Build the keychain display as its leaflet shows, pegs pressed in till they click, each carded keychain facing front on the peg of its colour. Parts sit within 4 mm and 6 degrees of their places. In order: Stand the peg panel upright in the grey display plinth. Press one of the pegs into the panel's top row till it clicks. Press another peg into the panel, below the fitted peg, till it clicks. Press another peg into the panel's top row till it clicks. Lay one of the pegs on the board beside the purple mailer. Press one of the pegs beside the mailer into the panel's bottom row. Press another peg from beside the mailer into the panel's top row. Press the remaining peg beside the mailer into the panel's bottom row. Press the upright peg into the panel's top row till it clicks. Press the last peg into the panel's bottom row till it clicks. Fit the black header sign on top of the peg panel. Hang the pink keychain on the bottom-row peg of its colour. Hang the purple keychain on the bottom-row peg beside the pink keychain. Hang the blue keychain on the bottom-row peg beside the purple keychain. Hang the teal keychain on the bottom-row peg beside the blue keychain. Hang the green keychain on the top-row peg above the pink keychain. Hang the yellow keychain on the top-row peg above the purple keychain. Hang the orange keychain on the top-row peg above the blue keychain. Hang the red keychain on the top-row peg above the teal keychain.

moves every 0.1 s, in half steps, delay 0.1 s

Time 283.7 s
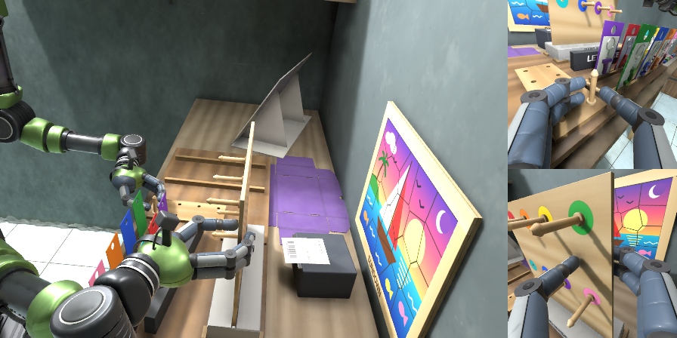C530 R500594363585500553553500415030t500475645i512523646m488523646e390609365 L448639441568512428427500431017t500518645i512483646m488483646e337618497

hold
hold
hold
L500500500t500496500i500504500m500505500
L502500501
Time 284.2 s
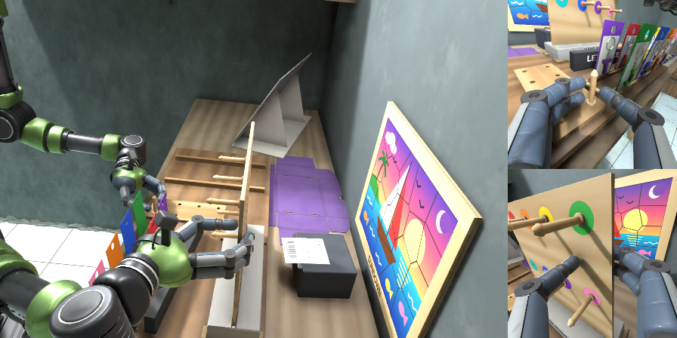C530 R500594363585500553553500415030t500475645i512523646m488523646e390609365 L448640441568512428427500431017t500518645i512483646m488483646e338618497

hold
L500498500t500496500i500504500m500505500
Li500504500m500505500
Lt500496500m500505500
